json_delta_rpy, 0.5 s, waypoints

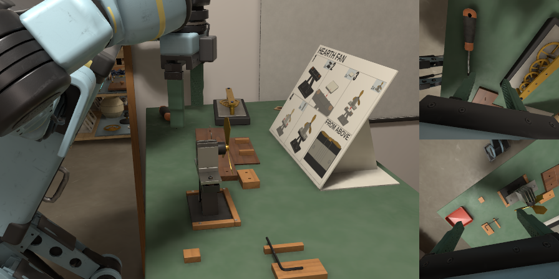R 345 -342 255, 0 1 -100, 34 94 0, 110. L 408 403 134, 3 -12 -99, 99 13 1, 55. Base. Camera 295 -997 440, 12 93 -34, 99 -13 -2

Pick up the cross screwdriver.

{"right": {"position": {"x": -0.1, "y": 0.1, "z": 0.2}, "rotation": {"roll": -0.1, "pitch": 0.0, "yaw": 0.0}}, "left": {"position": {"x": -77.4, "y": 71.2, "z": -17.9}, "rotation": {"roll": -2.8, "pitch": 0.3, "yaw": 2.8}}, "base": {"forward": 0.0, "left": -0.1, "turn_left": 0.0}}
